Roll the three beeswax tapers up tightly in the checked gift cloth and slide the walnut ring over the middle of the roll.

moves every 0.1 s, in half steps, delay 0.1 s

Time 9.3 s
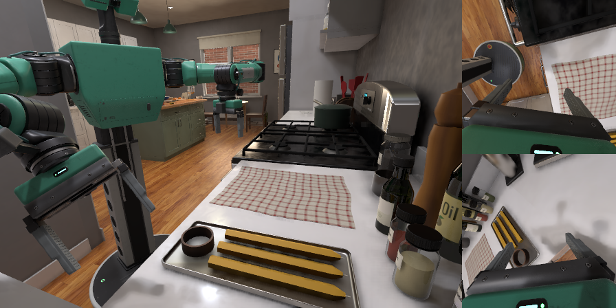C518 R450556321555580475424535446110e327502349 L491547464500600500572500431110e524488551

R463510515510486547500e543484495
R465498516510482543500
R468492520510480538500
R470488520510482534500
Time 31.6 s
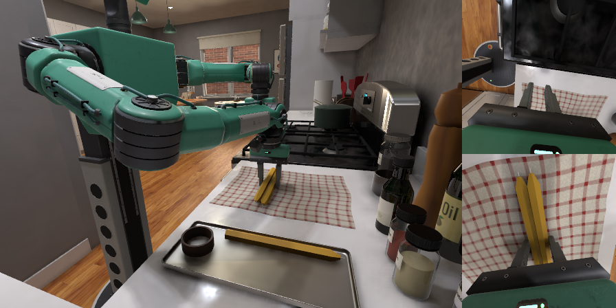C518 R521580412500600500407500537045e462517341 L522547471500600500593500463024e520488564

hold
R496498500
R493498501
R490498502
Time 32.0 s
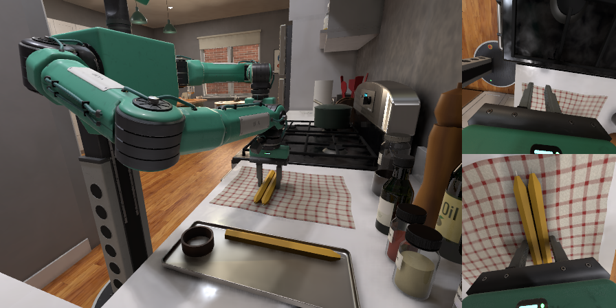C518 R521580412500600500407500536045e462518341 L522547471500600500593500463024e520488564

R491498500
R494498499
hold
hold
R498476495500500500506
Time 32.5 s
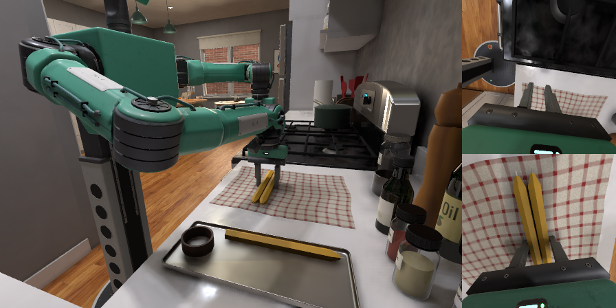C518 R520580413500600500407500536045e461518341 L522547471500600500593500463024e520488564

R497452487500496500503
R497440462501476498500e490460470
R497444436501456498500e478454455
R497454418500446500497
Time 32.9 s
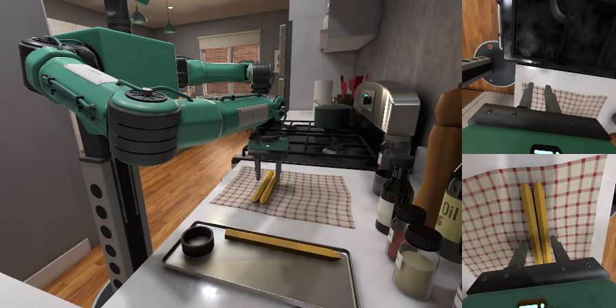C518 R520572409500600500404500530048e460513337 L522547471500600500593500463024e520488564

R496468411498442499500
R497484409498438499500
R496496406498438499497
R497504404498438499500
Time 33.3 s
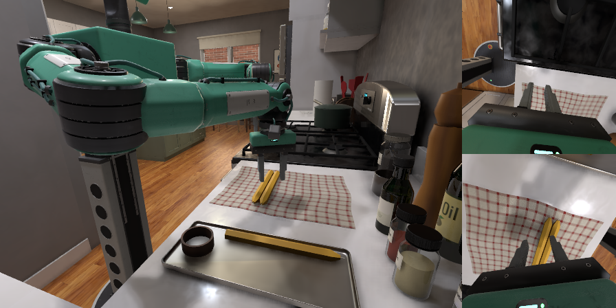C518 R520565391500600500401500487045e453506327 L522547471500600500593500463024e520488564

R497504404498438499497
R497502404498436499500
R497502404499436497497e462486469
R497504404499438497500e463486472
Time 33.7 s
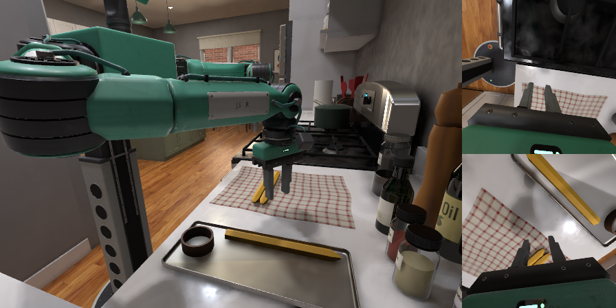C518 R520566370499600500417500444039e443504318 L522547471500600500593500463024e520488564

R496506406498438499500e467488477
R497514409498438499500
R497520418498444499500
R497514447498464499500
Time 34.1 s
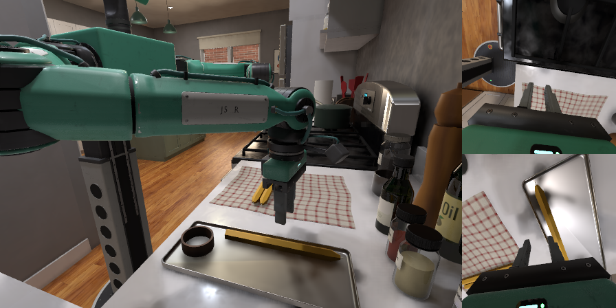C518 R519568350500600500450500413036e435501313 L522547471500600500593500463024e520488564

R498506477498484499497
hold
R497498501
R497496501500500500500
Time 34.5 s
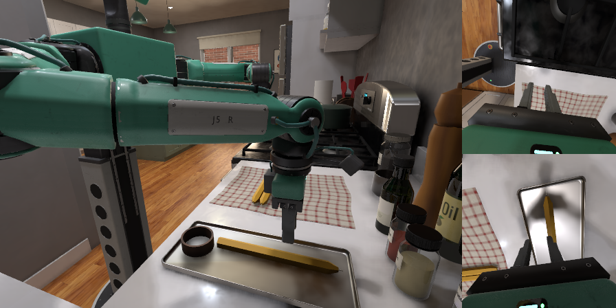C518 R519571343500600500466500406033e433502311 L522547471500600500593500463024e520488564

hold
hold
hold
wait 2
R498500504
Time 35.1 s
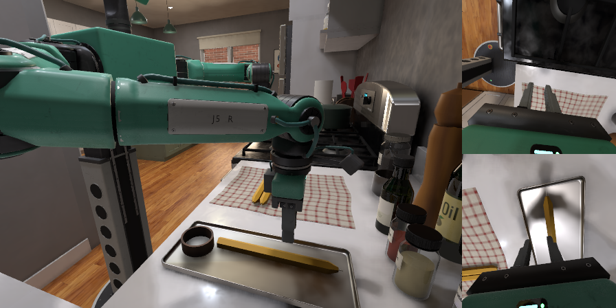C518 R519571343500600500466500406033e432502311 L522547471500600500593500463024e520488564

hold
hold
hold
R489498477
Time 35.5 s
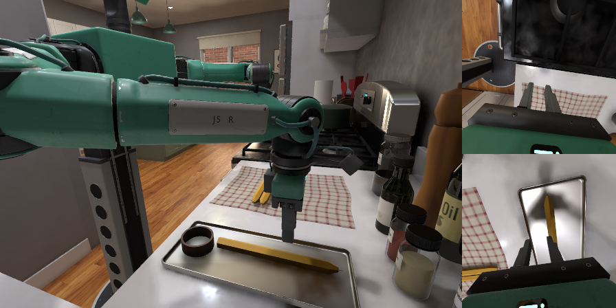C518 R519571343500600500466500406033e433502311 L522547471500600500593500463024e520488564

R482498455500498500500
R484498461
R491498482
hold
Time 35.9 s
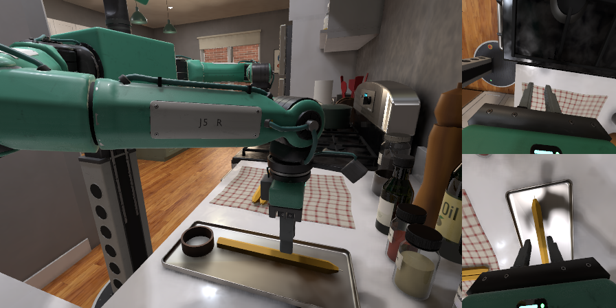C518 R517571336500600500467500406033e429502309 L522547471500600500593500463024e520488564

hold
R482506500
R464514500
R461518498
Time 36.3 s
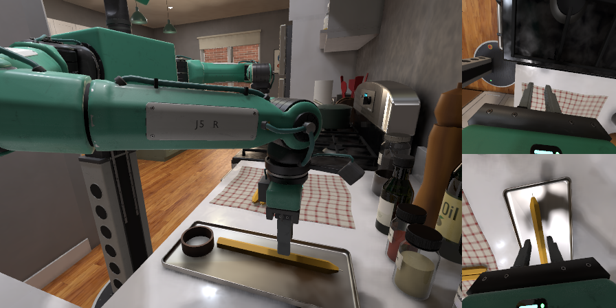C518 R515572336499600500467500406033e428502309 L523547471500600500593500463024e520488564

R469520500
R481522502
R489522504500500500497
R496516503
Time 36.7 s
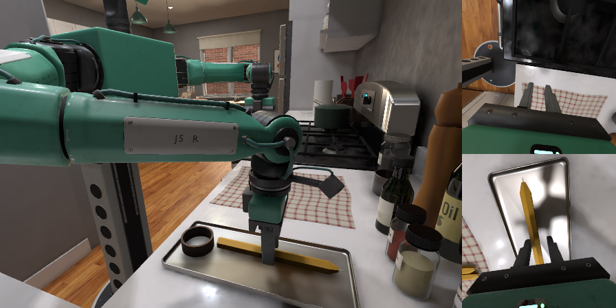C518 R509577336500600500467500406033e423504307 L522547471500600500593500463024e520488564

R497510501500500500497
R497504501
R497500501
R497498501500500500497
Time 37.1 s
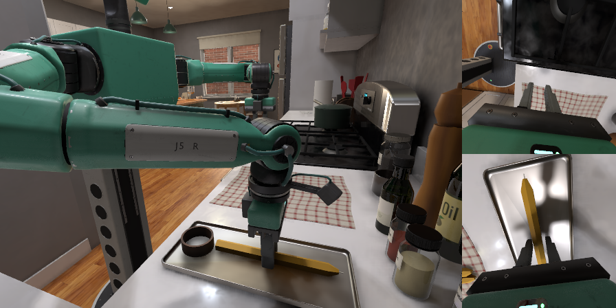C518 R509579336500600500467500406027e422505307 L522547471500600500593500463024e520488564

hold
R500498500500500500497
hold
R499498502500500500497
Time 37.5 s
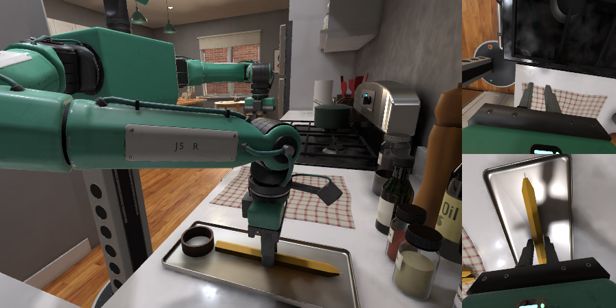C518 R509579336499600500467500406022e423505307 L522547471500600500593500463024e520488564

hold
R497498501500500500497
hold
R497498501500500500497
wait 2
R498478504e504488500
R498458513500504500500e505478498
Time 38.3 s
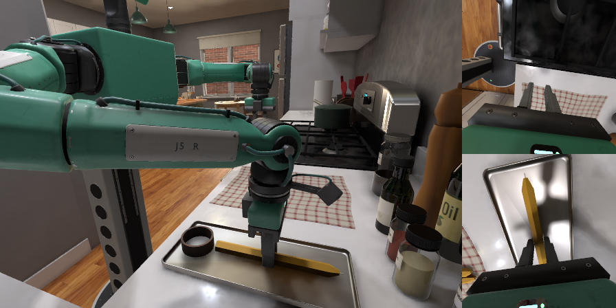C518 R509579336499600500466500406022e423505307 L522547471500600500593500463024e520488564

R502446537501520498500
R504448563500538500500
R509452581500548500500
R510460590502552501500
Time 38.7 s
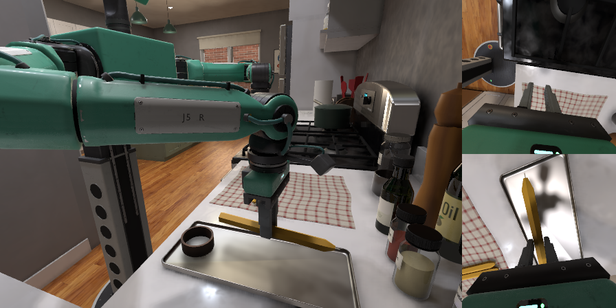C518 R510568345500600500449500414022e425501307 L522547471500600500593500463024e520488564

R510480597502556501500
R510496601502560501500e559510534
R509504603502562501500e560512537
R509504603502562501500e562516542
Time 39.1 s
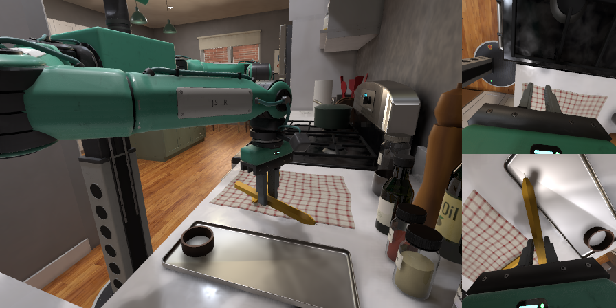C518 R513565366500600500418500442022e435502312 L522547471500600500593500463024e520488564

R509504603502562501500e562520547
R510502604502562501500e562520551
R511504602502562501500e562522556
R510506601502562501500e560522559
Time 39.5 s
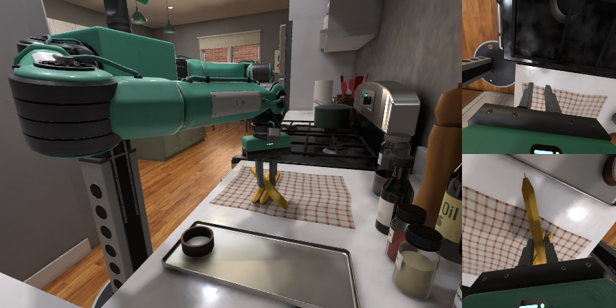C518 R515566388500600500401500484022e447505322 L522547471500600500593500463024e520487564

R509506598502560501500e553522558
R508508591502556501500e549522558
R505516570502544501500
R503524547500528500500
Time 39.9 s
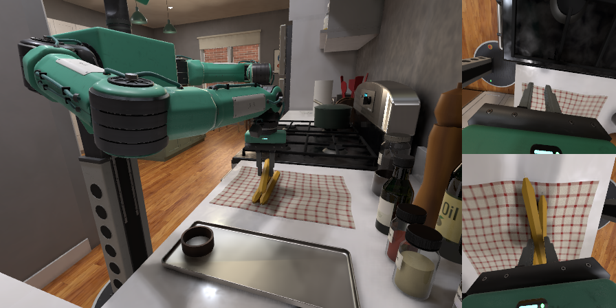C518 R518568408500600500404500526022e459510334 L522547471500600500593500463024e520488564

R501524525501516498500
R499520511
R497514501
R497510501500500500509
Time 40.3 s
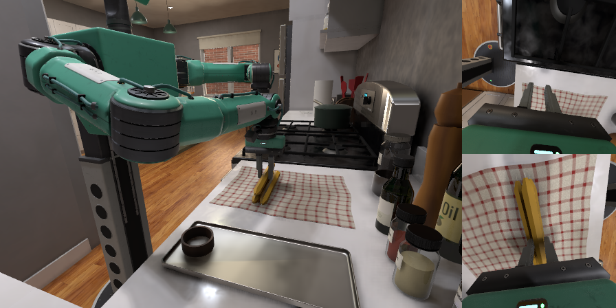C518 R518573413500600500407500536022e462514339 L522547471500600500593500463024e520488564

R498506499
hold
R496498498
hold
R502496496
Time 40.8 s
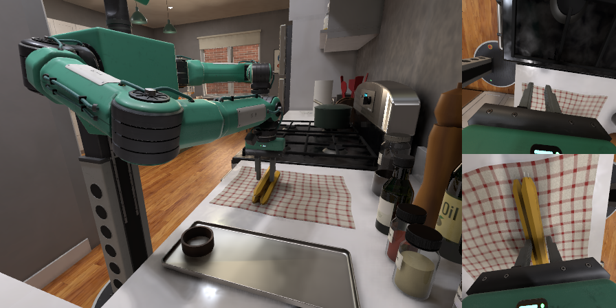C518 R518575414500600500407500536031e462515340 L522547471500600500593500463024e520488564

R509498496
R512498495
R510498494
R504498496
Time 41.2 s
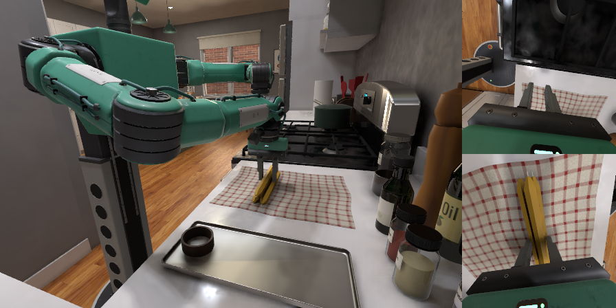C518 R521574413500600500407500536031e462515340 L522547471500600500593500463024e520488564

hold
hold
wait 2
R496498498
hold
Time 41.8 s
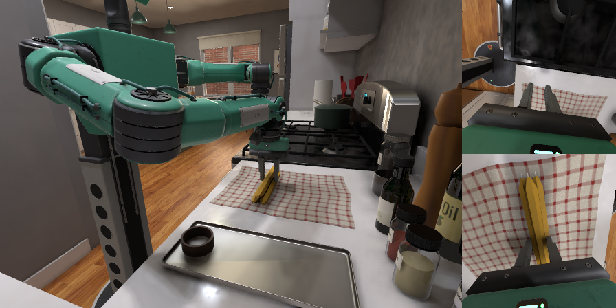C518 R521574412500600500407500536031e462514340 L522547471500600500593500463024e520488564

R497498496
hold
hold
hold
R493480501500500500503
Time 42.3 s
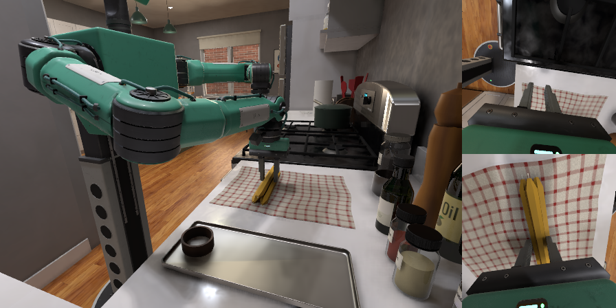C518 R521574412500600500407500536031e462514340 L522547471500600500593500463024e520488564

R488460501 L494500495
R470452498 L482510478
R449458494500500500497 L469522460
R432468488 L457532443
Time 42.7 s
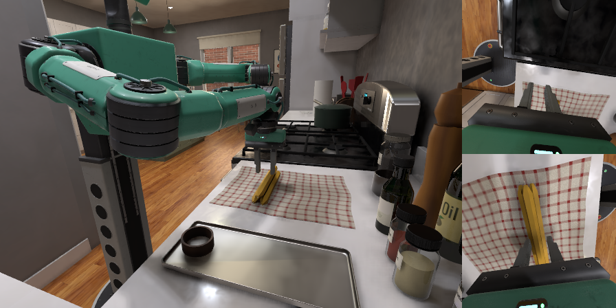C518 R517567412500600500407500536032e462512338 L520549468500600500593500463024e521488562

R423478484500500500497e468490461 L449536432
R418490481e463494459 L448538429
R416498480 L448540429500500500503
R418502481 L451538433
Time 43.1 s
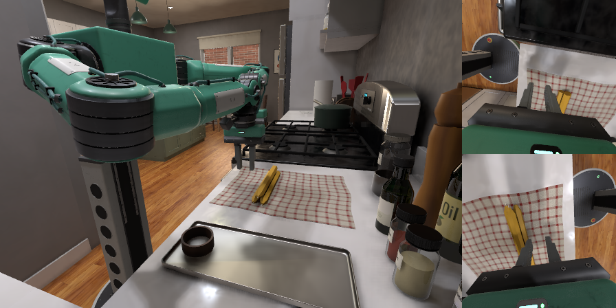C518 R499563408501600500407501536028e452510328 L509558452499600500593501463024e529495543

R429500482 L455534439e517524421
R452500489 L471522461498500499500e510510449
R478500495 L486508484e504504479
Le500502496
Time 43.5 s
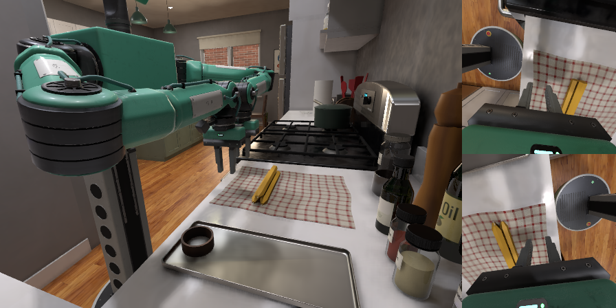C518 R489564405501600500407501536028e447511323 L503563443500600500593500463027e532498532

hold
hold
hold
R498530499 L499524497
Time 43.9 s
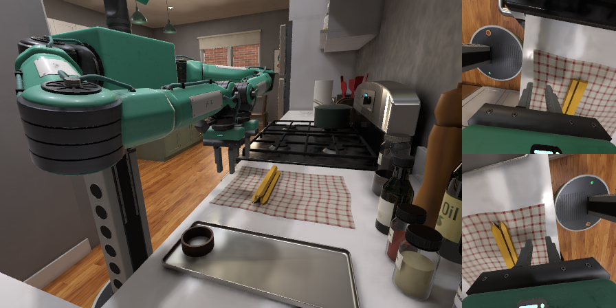C518 R489564405500600500407500536028e447511323 L503564443499600500593500463027e532498531

R500558500 L497550496
R500564500 L499556497
R500552500 L499544497
R498540499 L498534499
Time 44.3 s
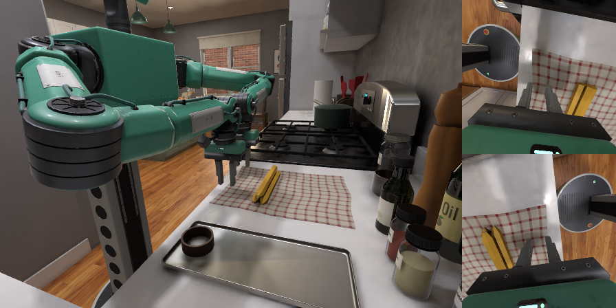C518 R489575405500600500407500536028e445516324 L503573442499600500593501463027e531502530

R498528499 L496526503
R500512500 L497514501
hold
R497500501
